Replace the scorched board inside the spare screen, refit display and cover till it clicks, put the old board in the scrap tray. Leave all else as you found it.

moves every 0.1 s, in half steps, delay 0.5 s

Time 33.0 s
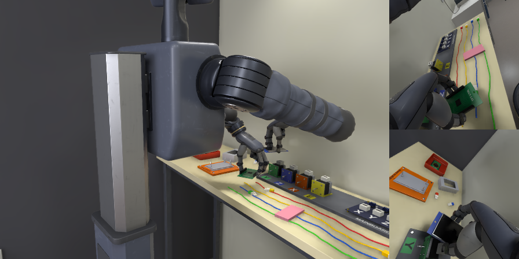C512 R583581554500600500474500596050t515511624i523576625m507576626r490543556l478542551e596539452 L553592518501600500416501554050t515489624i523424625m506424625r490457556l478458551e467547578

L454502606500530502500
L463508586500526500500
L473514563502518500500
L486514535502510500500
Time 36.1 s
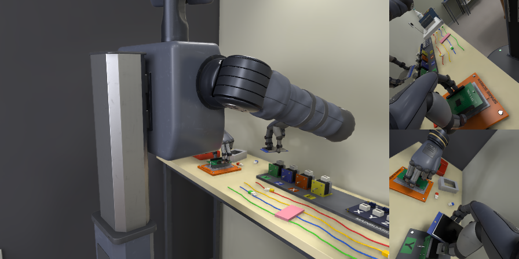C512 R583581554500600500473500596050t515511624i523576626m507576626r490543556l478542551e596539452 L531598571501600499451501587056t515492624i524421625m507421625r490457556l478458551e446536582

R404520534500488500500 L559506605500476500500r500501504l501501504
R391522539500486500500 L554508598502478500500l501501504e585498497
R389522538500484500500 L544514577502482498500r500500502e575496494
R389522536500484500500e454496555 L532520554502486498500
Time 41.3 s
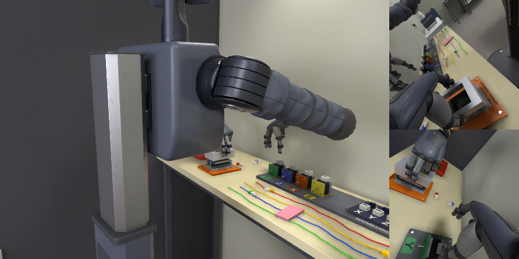C512 R584581554500600500474500596075t514501625i524592626m507591626r490540566l479539560e597538452 L530591571501600500450500586062t515492625i524415625m506415625r490457556l478459551e444532582

hold
L500502500
L500510500
L500518500
L500524500
L500526500
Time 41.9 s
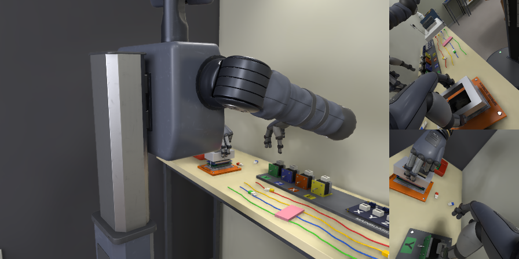C512 R584581554500600500474500596075t514501625i524592626m507591626r490540566l479539560e597538452 L530592571500600499450501587062t515492625i524415625m506415625r490457556l478459551e444533582

L500528500
L498528498
L498526498e504502500
L500522500
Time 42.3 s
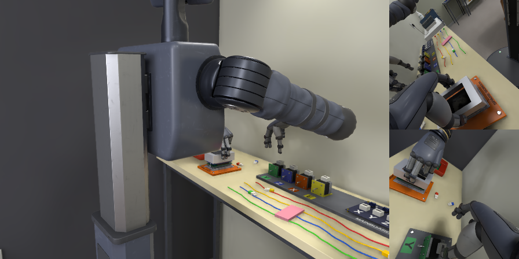C512 R584581554500600500474500596075t514501625i524592626m507591626r490540566l479539560e597538452 L530594571500600499450501587062t515492625i524415625m506415625r490457556l478459551e445534582

L500524500
L500532500
L500536502
L498538502
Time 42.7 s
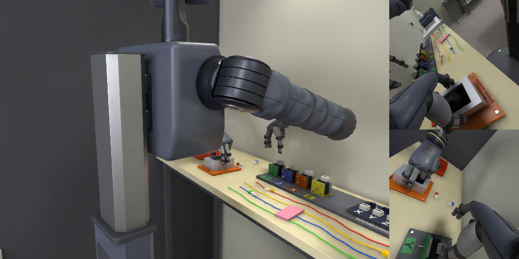C512 R584581554500600500474500596075t514501625i524592626m507591626r490540566l479539560e597538452 L530601571500600499450501587063t515492625i524415625m506415625r490457556l478459551e445536582

L498538502
hold
hold
L498524504
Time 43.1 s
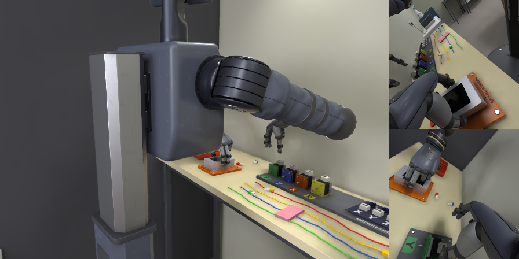C512 R583581553500600501474500596075t514501625i524592626m507591626r490540566l479539560e597538452 L530602571501600500450501587062t515493624i524416625m506416624r490457556l478459551e446536582

L498512504
L498502504
L498494502
L498494502500500500500
hold
L500494500
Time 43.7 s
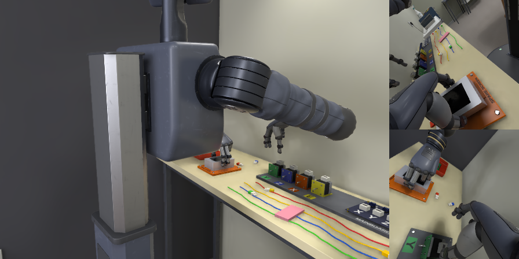C512 R583581553500600501474500596075t514501625i524592626m507591626r490540566l479539560e597538452 L530602571501600500450501587062t515494624i524416625m506416624r490457556l478459551e446536582

hold
Lt501472497i499514499m500514498
Lt500491500i500505500m500505500
L500494500t500501500i500499500m500499500
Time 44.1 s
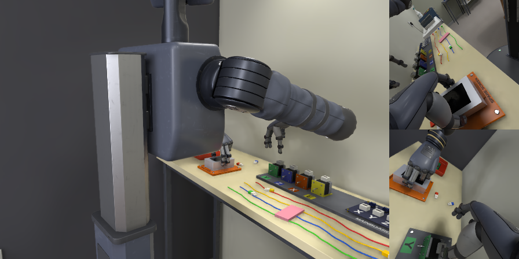C512 R584582554500600500474500596075t514501625i524592626m507591626r490540566l479539560e597538452 L530601571500600499450501587063t515493624i524415625m506415625r490457556l478459551e445536582

Lt500502500i500498500m500498500
Lt500503500i500497500m500497500
L498492500t500504500i500496500m500497500
L498484500t500510500i500489500m500489500r500502504l500501504
L498470498t500511500i500489500m500488500l500501503
L499456494t500507500m500491500r500502507l501502506
L496444485r500501504l500501503
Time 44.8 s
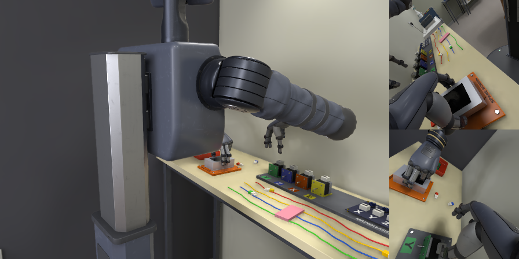C512 R584581554500600500474500596075t514501625i524592626m507591626r490540566l479539560e597538452 L530601571500600499450501587067t516495624i524413625m506413625r490457556l478459551e445536582

L489438475r500500504l500500503
L486440466r500500502l500500502
L484452462r500500502
L489468473r500500502l501500502
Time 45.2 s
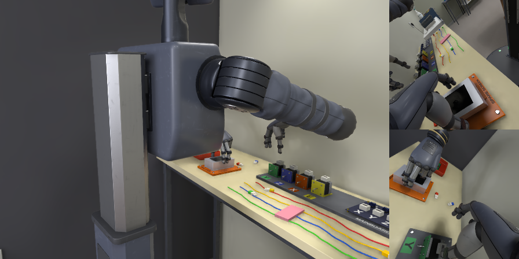C512 R584582554500600500474500596075t514501625i524592626m507591626r490540566l479539560e597538452 L530597571500600499450501587087t515505625i524403625m506403625r490458559l478459553e445534582

L494482483
Lr500501501l501500501
L500498498
hold
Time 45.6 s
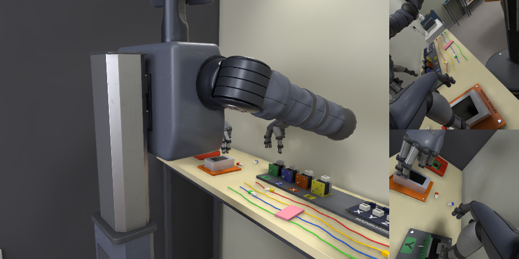C512 R584581554500600500474500596075t514501625i524592626m507591626r490540566l479539560e597538452 L528584566500600500450500587092t515507625i524400625m506400625r490459564l478460557e441530582

hold
hold
hold
hold
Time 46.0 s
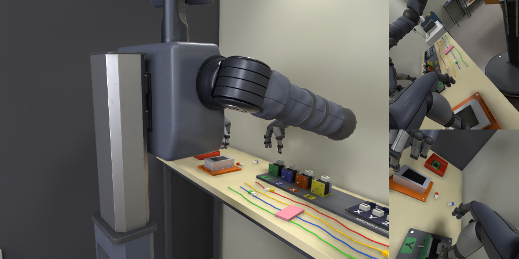C512 R584581554500600500474500596075t514501625i524592626m507591626r490540566l479539560e597538452 L526579562500600500450500587092t515507625i524400625m506400625r490459566l479460559e439528582

hold
hold
hold
hold
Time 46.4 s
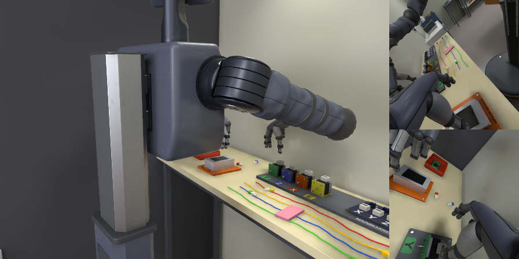C512 R584581554500600500474500596075t514501625i524592626m507591626r490540566l479539560e597538452 L526579562500600499450501587092t515507625i524400625m506400625r490460566l479461559e439528582

hold
hold
hold
hold
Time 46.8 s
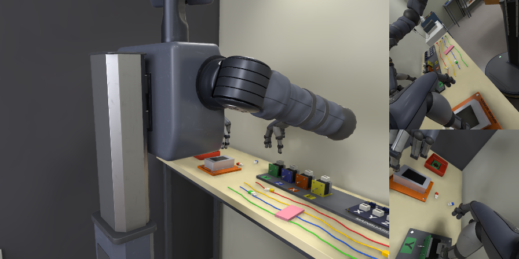C512 R584581554500600500474500596075t514501625i524592626m507591626r490540566l479539560e597538452 L526579562500600499450501587092t515507625i524400625m506400625r490460566l479461559e439528582

done
